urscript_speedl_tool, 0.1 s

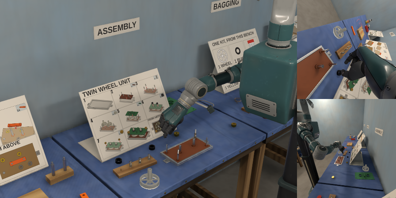R 89 879 1440, -30 93 21, -60 -1 -80, 10, tips 15 29 125, 15 65 125, 7 43 74, -10 40 66, -22 39 60. Base. Camera 980, 0 45 89, 100 -1 0

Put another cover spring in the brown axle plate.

speedl(in_tool([-0.067, 0.232, 0.035, -0.13, 0.02, -0.36]), a=5)
rq_move(228)
set_thumb([0.000, 0.000, 0.000])
set_index([0.000, 0.000, 0.000])
set_middle([0.000, 0.000, 0.000])
set_ring([0.000, 0.000, 0.000])
set_little([0.000, 0.000, 0.000])
set_base([0.000, 0.000, 0.00])
